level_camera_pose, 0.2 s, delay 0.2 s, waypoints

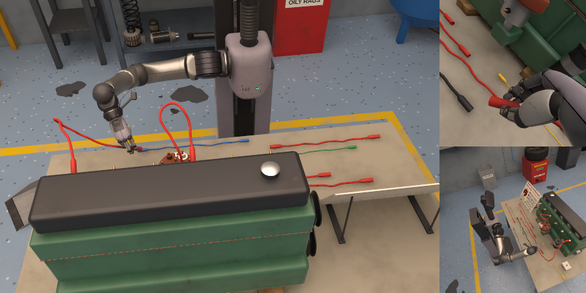R -330 963 937, 21 97 8, 30 2 -95, 8, tips 11 34 103, 17 55 106, 1 55 106, -8 32 50. Base. Camera 1102, -3 72 69, 100 4 0
R417741484521597508530502405008t500500500i500500500m500500500r500500500 B500500500

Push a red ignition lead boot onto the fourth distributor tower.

R417741484521597508530501405000t501514494i500490497m501493498 B500499500
